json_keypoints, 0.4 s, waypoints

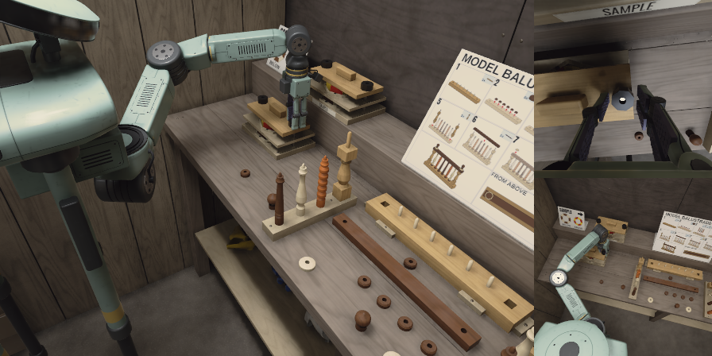R 769 111 119, 0 0 -100, -11 -99 0, 44. Base. Camera 113 -821 763, 41 68 -61, 86 -51 0
{"arm": {"points": [769.9, 110.5, 238.9, 773.1, 142.8, 118.9, 765.8, 78.7, 118.8]}, "base": [0.0, 0.0, 0.000]}

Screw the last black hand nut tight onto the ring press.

{"arm": {"points": [770.0, 111.0, 239.1, 746.2, 133.4, 119.2, 793.1, 89.1, 119.0]}, "base": [-0.7, 0.3, 0.000]}
